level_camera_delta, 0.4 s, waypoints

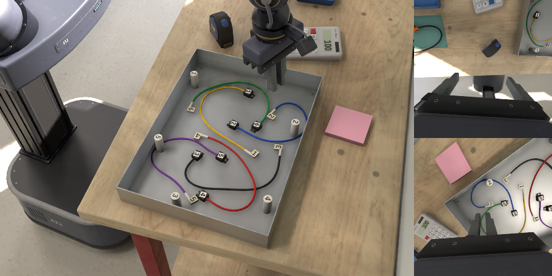R 96 701 675, 9 100 -2, -76 6 -65, 11. L -53 609 952, 0 100 0, -41 0 -91, 110. Camera 784, -4 79 61, 100 5 0

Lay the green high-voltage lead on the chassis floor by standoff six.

R455506559499444509500 L500500500500500500500
